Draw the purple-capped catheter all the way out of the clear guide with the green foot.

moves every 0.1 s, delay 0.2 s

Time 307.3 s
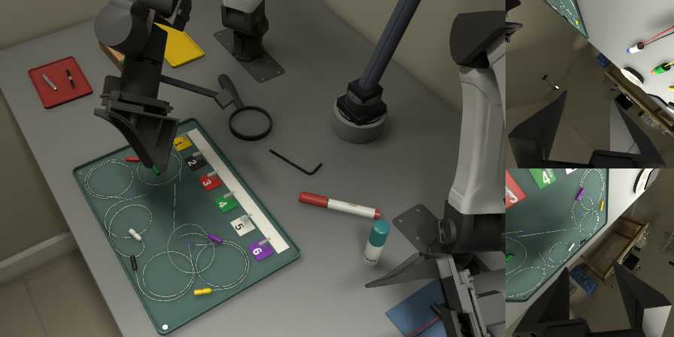C551 R464653374483558420546433441075 L536652314403518484523553418075

hold
hold
hold
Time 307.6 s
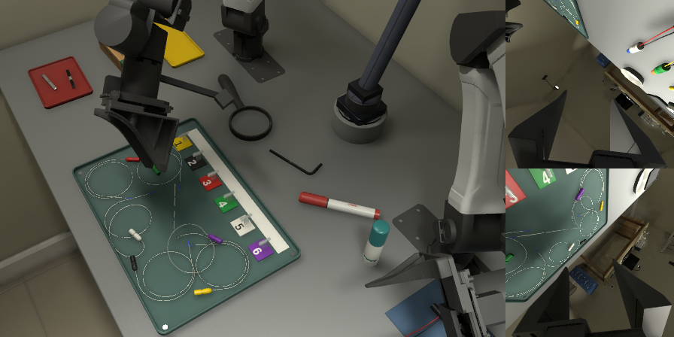C551 R464653374483558420546433441075 L536652314403518484523553418075

done
